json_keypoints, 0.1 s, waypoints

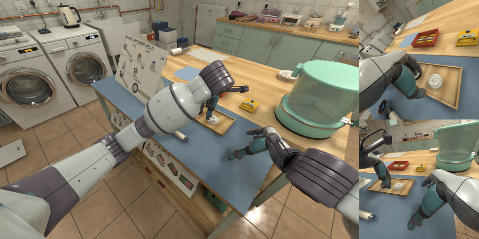R 615 -47 81, 19 61 -77, 95 -30 0, 85, tips 21 -14 152, 22 129 153, 9 54 93. L 751 126 73, 0 0 -100, -89 -45 0, 56, tips 21 -20 153, 34 -96 155, 9 -96 155. Base. Head 24 44. Camera 233 33 514, 65 29 -70, 40 -91 0
{"right": {"points": [591.8, -119.7, 172.9, 564.6, -30.8, 80.6, 665.0, -62.4, 80.5], "thumb": [21.5, -13.9, 151.8], "index": [21.8, 129.4, 152.5], "middle": [8.5, 54.2, 93.0]}, "left": {"points": [751.1, 126.2, 193.3, 717.2, 109.3, 73.3, 785.1, 143.4, 73.4], "thumb": [21.5, -19.7, 153.4], "index": [33.8, -96.0, 155.0], "middle": [8.7, -96.3, 154.6]}, "base": [0.0, 0.0, 0.000], "head": [0.417, 0.775]}

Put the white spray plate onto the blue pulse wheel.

{"right": {"points": [591.6, -119.9, 173.5, 564.7, -30.9, 81.0, 665.4, -62.4, 81.7], "thumb": [21.2, -13.5, 151.9], "index": [22.5, 129.7, 152.5], "middle": [8.5, 53.8, 93.7]}, "left": {"points": [757.3, 112.6, 193.7, 725.9, 96.2, 73.6, 789.9, 127.9, 73.8], "thumb": [21.5, -22.1, 153.4], "index": [33.8, -94.1, 155.0], "middle": [8.8, -95.2, 154.6]}, "base": [0.0, 0.4, 0.000], "head": [0.416, 0.775]}
